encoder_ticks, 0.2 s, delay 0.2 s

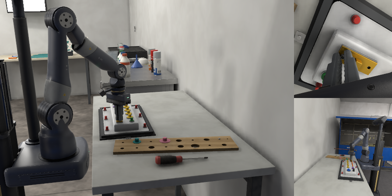R joints -31 15 113 0 52 166, 326 161 73, 0 0 -100, -70 71 1, 8. Torso joints 461. Base. Camera 237 -1196 531, 16 95 -26, 99 -17 -3
1698,2213,3335,2053,2645,3935,8,461,0,0,2048

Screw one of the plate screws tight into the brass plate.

1697,2217,3332,2053,2648,3934,23,461,0,0,2048
